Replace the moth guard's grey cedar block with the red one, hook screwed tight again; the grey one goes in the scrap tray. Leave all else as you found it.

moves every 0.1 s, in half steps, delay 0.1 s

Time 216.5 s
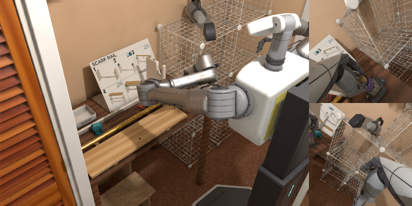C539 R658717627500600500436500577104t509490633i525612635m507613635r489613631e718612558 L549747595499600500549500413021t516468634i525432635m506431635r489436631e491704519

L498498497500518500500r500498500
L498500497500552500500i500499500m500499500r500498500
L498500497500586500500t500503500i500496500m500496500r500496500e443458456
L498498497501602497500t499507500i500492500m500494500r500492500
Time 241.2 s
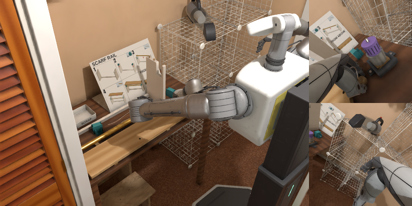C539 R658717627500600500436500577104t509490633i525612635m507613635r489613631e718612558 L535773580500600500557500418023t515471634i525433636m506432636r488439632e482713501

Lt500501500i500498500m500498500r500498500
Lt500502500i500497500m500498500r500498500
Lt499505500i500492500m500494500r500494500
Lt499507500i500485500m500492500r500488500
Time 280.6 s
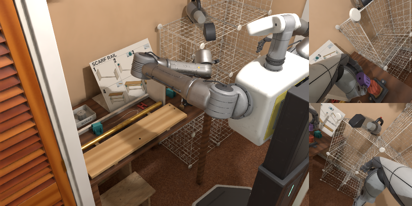C539 R658717627500600500436500577104t509490633i525612635m507613635r489613631e718612558 L550740596500600500541500409033t514474634i525425635m507426635r489431632e486671524

Lt500489498
Lt500490498
L498500497t500490498
L498506497t500491498
L497514499t500491498i499506499
L499516498t500491498
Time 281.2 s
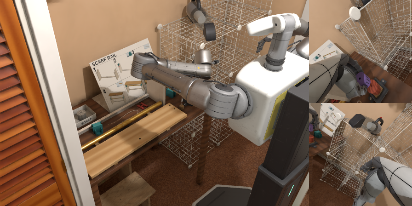C539 R658717627500600500436500577104t509490633i525612635m507613635r489613631e718612558 L549741596500600500541500409033t514475634i525425635m507426635r489431631e486672524

L499512498t500490498
L501510497t500490497i499507498
L501508497t500490497
Lt500490498
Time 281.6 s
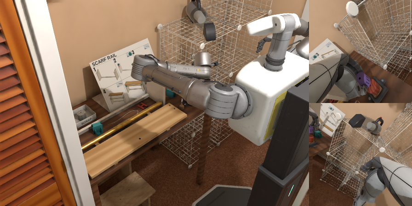C539 R658717627500600500436500577104t509490633i525612635m507613635r489613631e718612558 L549744596500600500541500409033t514475634i525425635m507426635r489431632e486674524

L499500498t500486497i499509498m500504499
Lt501482496i499511498m500505499
Lt501481495m500505498
Lt501482495i499512497m500506498
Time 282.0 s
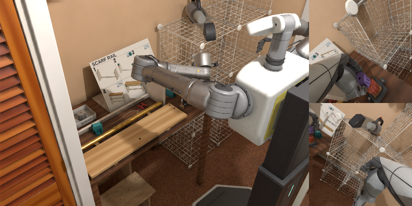C539 R658717627500600500436500577104t509490633i525612635m507613635r489613631e718612558 L549745596500600500541500409032t515474634i525425635m507426635r489431632e486675524

Lt500483496i499511497
Lt500485497m500505499
Lt500485497i498510498
L500500496t500486497i498509498
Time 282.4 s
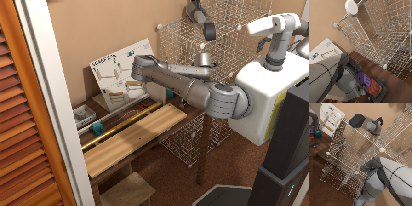C539 R658717627500600500436500577104t509490633i525612635m507613635r489613631e718612558 L549745596500600500541500409032t515474634i526426635m507426635r489431632e486675524

L500510496t500486497
L501522497t500488497i499509498m500504498
L499530498t500489497i499508498
L501530497t500489498m500503499e504516502
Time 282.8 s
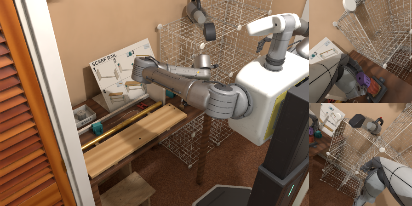C539 R658717627500600500436500577104t509490633i525612635m507613635r489613631e718612558 L549748596500600500541500409033t514474634i525425636m507426635r489431632e486677524

L501528497t500488497
L499524498t500484497i499509498m500504499
L498516497t500484497
Lt500484497
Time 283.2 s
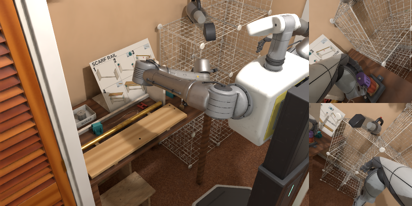C539 R658717627500600500436500577104t509490633i525612635m507613635r489613631e718612558 L549754596500600500541500409033t515474634i525425635m507426635r489431632e487680524

Lt500485497
Lt500487497
Lt500488497i499508498
Lt500489497m500503499
Lt500494499i499504499m500502499
Lt500499500i500499500m500500501
Lt500500501m500499500r500499500
Lt500501500i500499500m500499500
Li500499500m500499500r500498500
Li500499500m500498500r500498500
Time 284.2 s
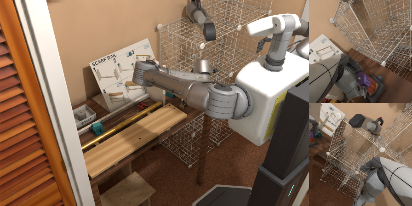C539 R658717627500600500436500577104t509490633i525612635m507613635r489613631e718612558 L549754596500600500541500409036t514476635i526424636m507425635r489430632e487681524

Lt499504500i500495500m500495500r500495500
Lt499508500i500492500m500492500r500489500
Lt499506500m500493500r500489500
Li499497500r500491500
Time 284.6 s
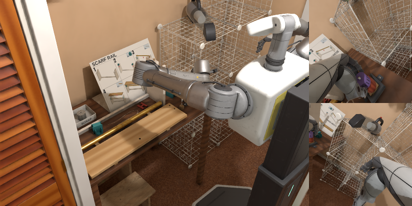C539 R658717627500600500436500577104t509490633i525612635m507613635r489613631e718612558 L549754596500600500541500409045t513480634i526419636m507419635r488424632e487681524

hold
hold
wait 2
L501496497
hold
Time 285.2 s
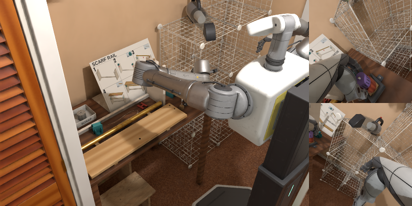C539 R658717627500600500436500577104t509490633i525612635m507613635r489613631e718612558 L549754596500600500541500409052t513483634i525416636m507415635r488415632e487681524

L501484497
L501464497
L497442495500496500500
L491426489500492500500e496450500
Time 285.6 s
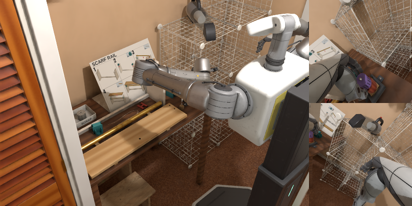C539 R658717627500600500436500577104t509490633i525612635m507613635r489613631e718612558 L549751596500600500541500409052t513483634i525416636m507415635r488415632e487679524

L478442473500488500500e485458488
L455484452501486502500e470486467
L441524438500486500500e459514450
L439536434500486500500
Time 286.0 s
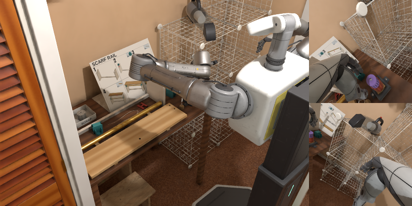C539 R658718627500600500436500577104t509490633i525612635m507613635r489613631e718612558 L544741591500600501548501412052t513483634i525416636m507415635r488415632e483672520

L452540447498488501500
L473540469498490501500
L491530487
L498514494500498500500
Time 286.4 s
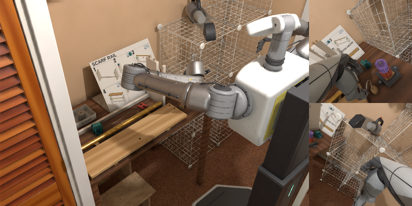C539 R658717627500600500436500577104t509490633i525612635m507613635r489613631e718612558 L534749580500600501556500417052t513483634i525416636m507415635r488415632e476678511

hold
hold
hold
hold
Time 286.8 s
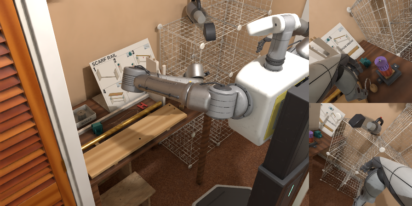C539 R658717627500600500436500577104t509490633i525612635m507613635r489613631e718612558 L534751580500600500557500418052t513483634i525416636m507415635r488415632e476680510

hold
L501520494t500497500i500501500m500501500r500503500
L500542493t501493499i500503499m500502499e507526503
L501554494t500497500i500502500m500502500r500501500
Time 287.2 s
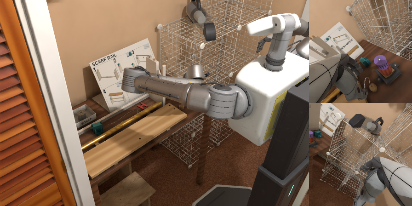C539 R658717627500600500436500577104t509490633i525612635m507613635r489613631e718612558 L535754580500600500557500418050t513482634i525416636m507416635r488417632e476681510

L500554496t500497500m500501500r500501500
L500554496t500494499i500504500m500502500
L499554498t500501500i500501500m500501500
L499550498e510532501
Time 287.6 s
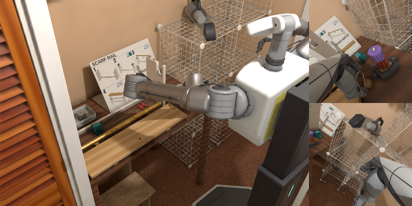C539 R658717627500600500436500577104t509490633i525612635m507613635r489613631e718612558 L535766579500600500557500418041t514476633i525420635m507418635r489418632e478689510

L498544497e508522502
L501524497e506514501
Le502508499
hold
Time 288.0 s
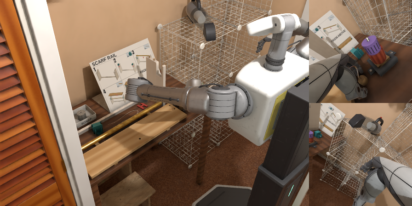C539 R658717627500600500436500577104t509490633i525612635m507613635r489613631e718612558 L535773579500600500557500418045t514480634i525419635m507418635r489418632e479694510

L499498498
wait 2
Lt500499500i500502500m500502500r500502500
Lt501496500i500505500m500505500r500506500
Lt501492500i500508500m500508500r500509500
Lt502490500i500510500m500510500r500510500
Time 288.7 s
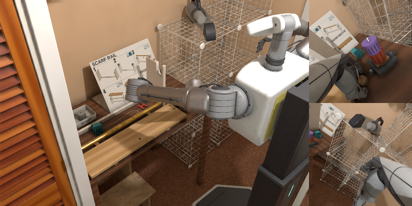C539 R658717627500600500436500577104t509490633i525612635m507613635r489613631e718612558 L534773579500600500557500418042t514478634i525421635m507420635r489421632e479694510

Lt501491500i500505500m500505500r500506500
Lt500497500i500505500m500505500r500504500
Lt500497500m500503500
Lt500492498i500506498m500502499r500504500
